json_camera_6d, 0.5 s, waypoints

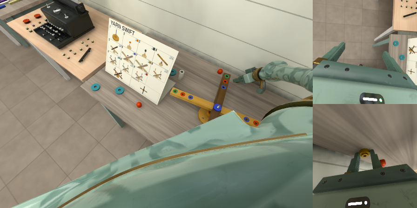R 500 -151 782, -20 -1 98, -92 34 -18, 31. L -501 23 332, -35 8 93, 73 -61 33, 110. Base. Camera 638, 0 -47 -89
{"right": {"position": [0.500, -0.151, 0.782], "rotation": [0.335, 0.939, 0.076, -0.921, 0.344, -0.181], "gripper": 0.031}, "left": {"position": [-0.501, 0.023, 0.332], "rotation": [-0.593, -0.791, -0.153, 0.725, -0.606, 0.326], "gripper": 0.110}, "base": [0.000, 0.000, 0.000]}

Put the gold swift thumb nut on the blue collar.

{"right": {"position": [0.499, -0.157, 0.769], "rotation": [0.386, 0.921, 0.054, -0.900, 0.388, -0.199], "gripper": 0.000}, "left": {"position": [-0.501, 0.023, 0.333], "rotation": [-0.593, -0.791, -0.153, 0.725, -0.606, 0.326], "gripper": 0.110}, "base": [0.000, 0.000, 0.000]}
